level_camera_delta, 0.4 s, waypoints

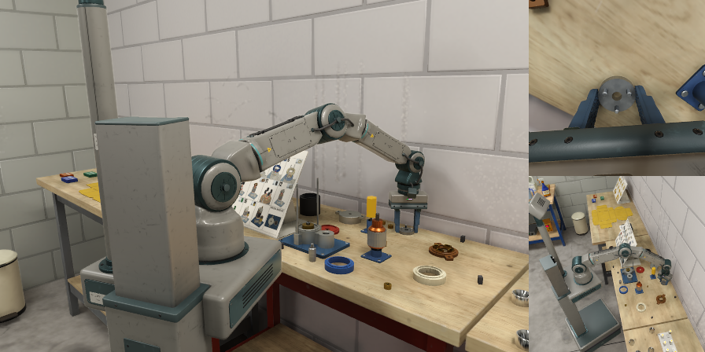R 446 486 1286, 0 100 0, -99 0 11, 47. Base. Camera 500, -1 22 97, 100 3 0

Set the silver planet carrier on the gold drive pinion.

R500485500499502500490 B499500500
